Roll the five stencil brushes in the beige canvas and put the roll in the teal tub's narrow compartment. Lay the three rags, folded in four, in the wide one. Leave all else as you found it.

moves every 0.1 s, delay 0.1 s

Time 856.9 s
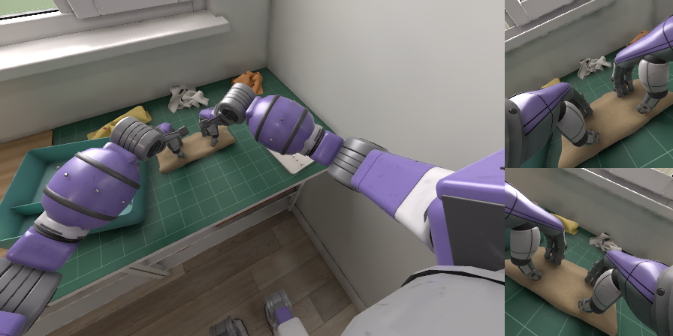C556 R463619360481598493445495583035t515522624i521572626m504572625r487572622e551581307 L442619348517598512543504410035t515478624i521428625m504428625r488428621e413581252 E477556

R501501498
Lt500502501
Lm500500501r499500500
hold
R500501500
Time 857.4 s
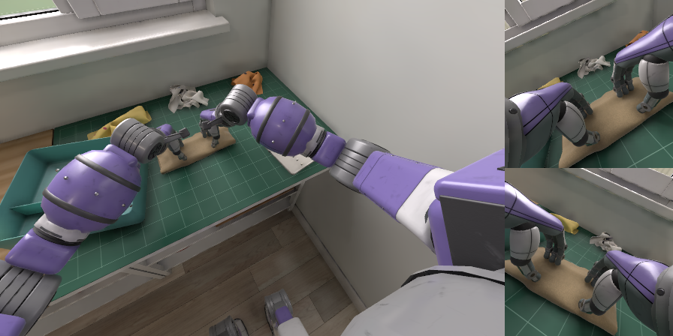C556 R464619359481598493445495583035t515522624i521572626m504572625r487572622e552582307 L442619348517598512543504410036t515480625i521428625m504428625r487428621e412581251 E477556

Lt499500500r500499500
R500499500 L501500500
R500497500 L501498500e497497501
R500493500 L500494501t499499499
R500489500 L500489501
R500488500 L500488500
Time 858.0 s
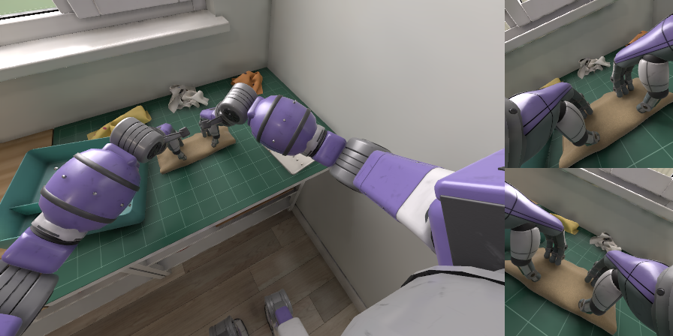C556 R464618359481598493445496583035t515522624i521572626m504572625r487572622e552581307 L443618347517598512543504410036t515479625i521428625m504428626r487427621e412580251 E477556

R500489500 L500489500t501500500r500501500
R499492501 L500492500
R499494501 L500494500
hold
hold
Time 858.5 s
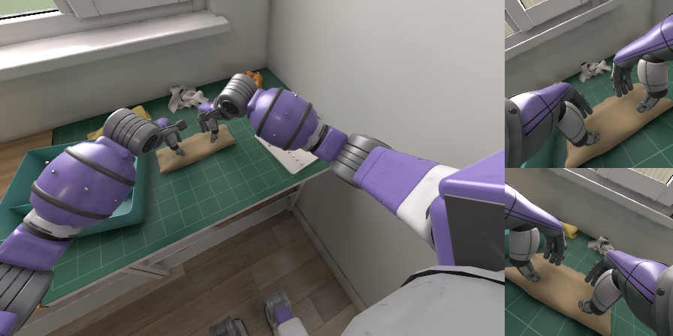C556 R464613359481598493445496583035t515522624i521572626m504572625r487572622e552580308 L443613347517598512543504410036t515479624i521428625m504428626r487428621e411579252 E477556

hold
Rt500496501i500504500m500504500r500504500 Lt500503500i500497500m500496499r500496500
Rt500490501i500509500m500509500r500510500 Lt500509500i500491500m500491499r500490500
R500501500t500486500i500514500m500514500r500513500 L500501500t500514500i500486500m500486500r500486500
Rt500483500i500516500m500517500r500515500 Lt500517500i500483500m500483500r500484500
Rt500482500i500517500m500518500r500517500 Lt500518500i500483500m500483500r500484500
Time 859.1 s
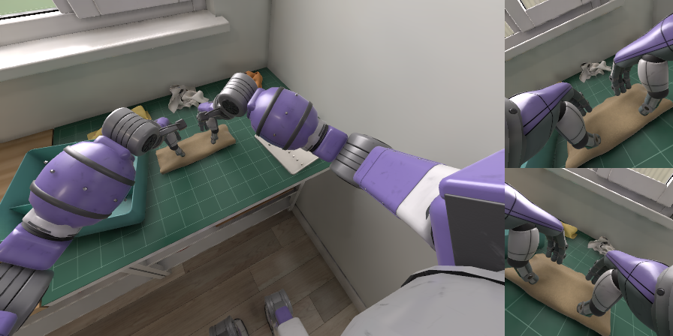C556 R464613359481598493445495583052t515513625i521581626m504580625r487581622e552580308 L443613347517598512543504410052t515486624i521419625m504419625r487419622e411579252 E477556

Rt501484500i500516500m500518500r500515499 Lt500517500i500484500m500483500r500483500
Rt500488499i500510500r500511499 Lt500513499i500491500m500488500r501490500
Ri500506499r500508500 Li500495500m500493500r500492500
Rt500497499 Li500498499
hold
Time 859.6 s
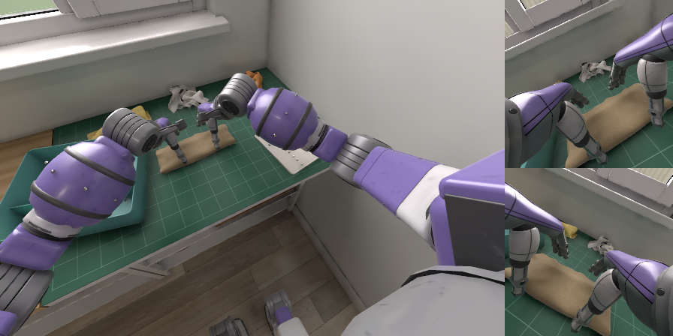C556 R464613359481598493445496583096t515491624i521602625m504604626r487603621e552580308 L443613347517598512543504410096t515510624i521398625m504396625r488397622e411579252 E477556

hold
R500501500 L500501500i500496499
R500502500 L500502501
R500503500 L500503501
R500503500 L500502500
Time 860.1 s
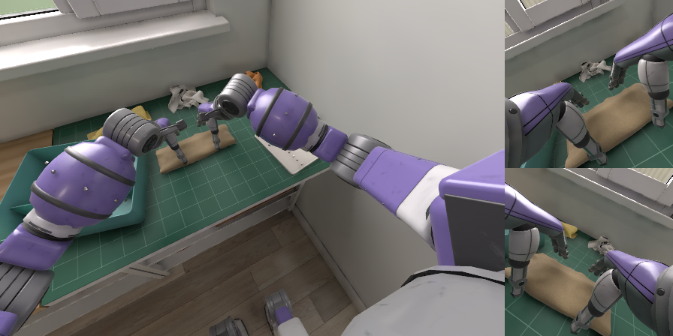C556 R464613359481598493445495583096t515489623i521603625m504604626r487605622e552580308 L443613348517598512543504410096t515510624i521397625m504396625r487395622e411579252 E477556

R500502500 L500502500
R500502500 L499502500
R500502500 L500503500
R500503500 L500503500
R500503500 L500502500
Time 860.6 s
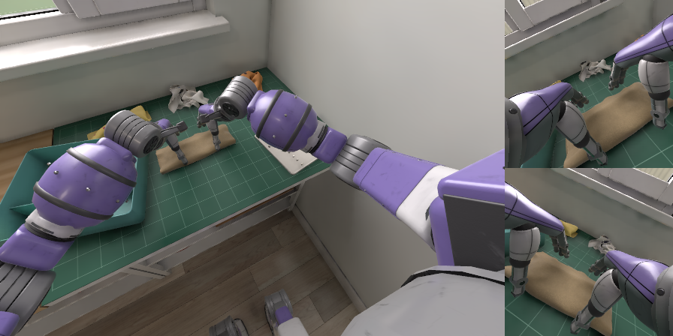C556 R464615359481598492445496583096t515489623i521603625m504604626r487605622e552580308 L443615348517598512543504410096t515510624i521396625m504396625r487395622e411579252 E477556

L499502500
R500502500 L499502500
R500502500 L500503500
R500503501
L500502501
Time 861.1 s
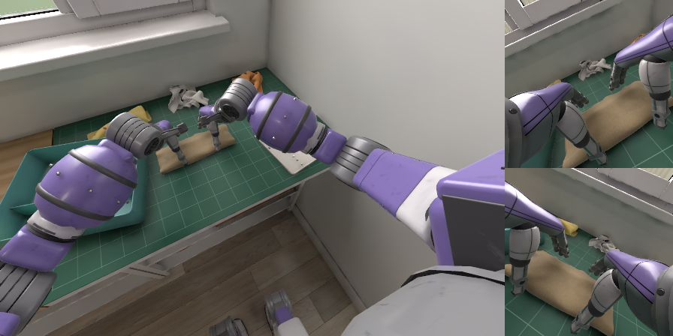C556 R464616359481598492445496583096t515489623i521603625m504604626r487605622e552581307 L442616348517598512543504410096t515510624i521396625m504396625r487395622e412580252 E477556

R499502500 L500502501
R499502500 L500503500
R500503500 L500503500
R501503500
R500503500 L500502500
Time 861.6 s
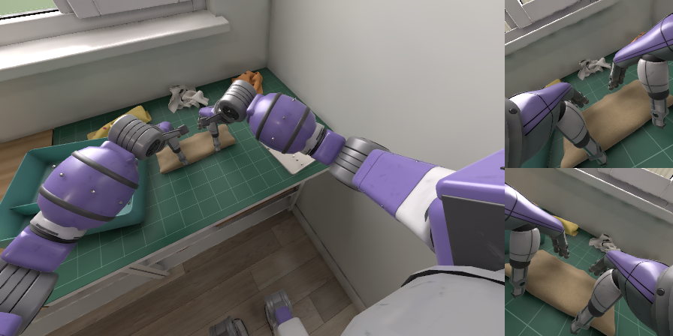C556 R463617360481598492445495583096t515489623i521603625m504604626r487605622e552581307 L442617348517598512543504410096t515510624i521396625m504396625r487395622e412580251 E477556

R500502500 L500503500
R500503500 L500503500
R500504500 L500504500
R500506500 L500506500
R500507500 L500507500
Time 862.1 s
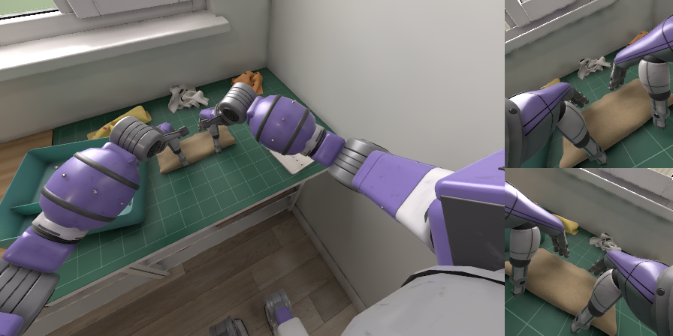C556 R463619360481598492445496583096t515489623i521603625m504604626r487605622e552581307 L442618348517598512543504410096t515510624i521396625m504396625r487395622e412581251 E477556

R500508500 L500508500
R500508500 L500508500
R500506500 L500506500
R500504500 L500504500
hold
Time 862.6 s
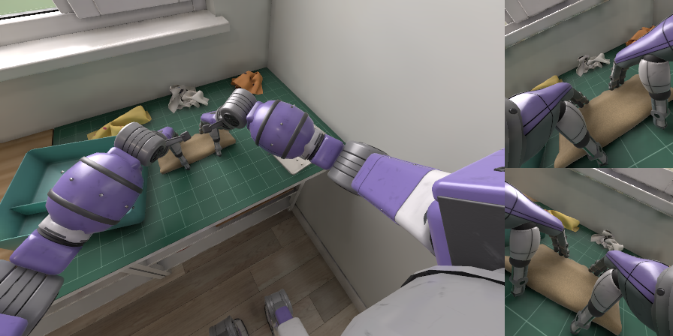C556 R463622360481598492445496583096t515489623i521603625m504604626r487605622e551583306 L442622348517598512543504410096t515510624i521396625m504396625r487395622e413582251 E477556

R500501500
hold
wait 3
Rt500508501i500497500m500496500r500496500 Lt500493501i500504501m500504500r500504500
Rt500513501i500492500m500491500r500491500 Lt500487501i500510501m500510500r500509500
Rt500514501i500491500m500489500r500489500 Lt500487500i500512500m500512500r500511500
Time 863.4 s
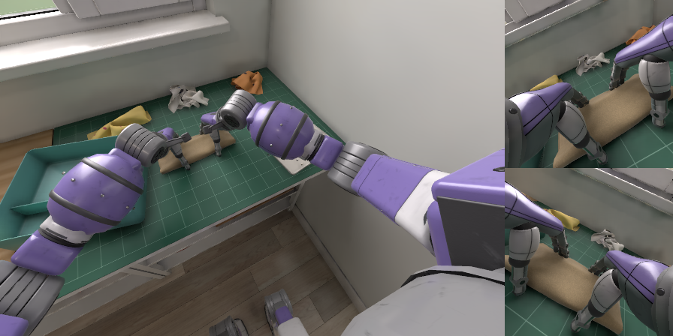C556 R463623360481598493445496583092t515494624i521600626m504602625r487603622e551583305 L442623348517598512543504410093t515506624i521399626m504398625r487397622e413582250 E477556

Rt500511500i500493499m500488500r500489500 Lt500489500i500510500m500512500r500511500
Rt500511500i500491499m500488500r500489500 Lt500489500i500510500m500512500r500511500
Rt500505500i500489500m500488500r500489500 Lt500493500i500512500m500512500r500511500
R500500500t500505500i500490500m500495500r500496500 Lt500494500m500505500r500505500
Ri500495500m500495500r500495500 Lt500496500i500503500m500505500r500505500
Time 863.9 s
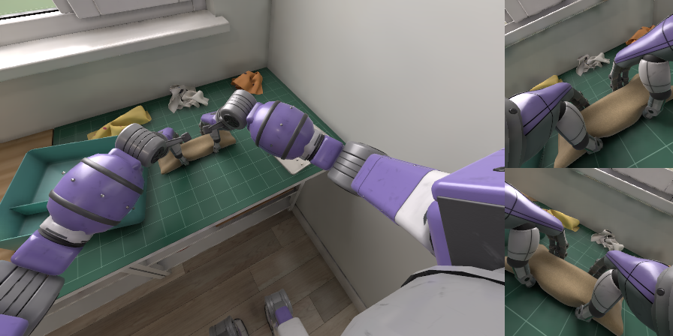C556 R463623360481598493445495583062t515508625i521585625m504586626r487585622e551583305 L442623348517598512543504410060t515491624i521416626m504416626r487415622e413582251 E477556

Ri500497500m500495500r500496500 Li500503500
Ri500497500 Lr500503500
Rt500504500 Lt500498500i500501500m500501500r500505500
Rt500504500 Lt500492499i500505499m500504499r500506500
Rt500505500i500497500m500498499r500495500 Lt500486499i500508499m500506499
